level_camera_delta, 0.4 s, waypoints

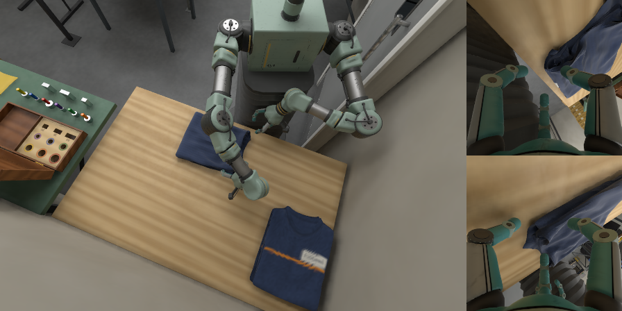R 43 971 250, -31 83 46, -36 -55 75, 85, tips 0 -50 147, 43 25 147, -44 25 147. L 168 942 483, -49 87 -8, -29 -25 -92, 61, tips 0 39 147, 33 -19 147, -33 -19 147. Base. Camera 1822, 4 94 33, 100 -4 0

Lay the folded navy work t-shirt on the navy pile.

R500506501500500500499t500500500i500500500m500500500 L500500500500500500501t500500500i500500500m500500500 B500500500
